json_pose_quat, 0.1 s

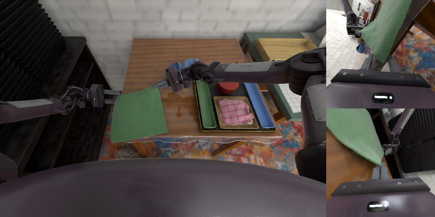R 527 38 757, -16 93 -34, 29 38 88, 3. L 511 240 689, 8 -97 -25, -37 20 -91, 44. Base. Head 0 60. Camera 122 2 1251, 50 0 -87, 0 -100 0
{"right": {"position": [0.527, 0.038, 0.757], "rotation": [0.149, -0.076, -0.816, -0.553], "gripper": 0.003}, "left": {"position": [0.511, 0.240, 0.689], "rotation": [0.085, 0.172, -0.771, 0.608], "gripper": 0.044}, "base": [0.000, 0.000, 0.000], "head": [0.000, 1.046]}

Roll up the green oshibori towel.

{"right": {"rotation": [0.149, -0.075, -0.816, -0.553], "gripper": 0.004}, "left": {"position": [0.509, 0.241, 0.700], "rotation": [0.085, 0.172, -0.770, 0.608], "gripper": 0.039}}
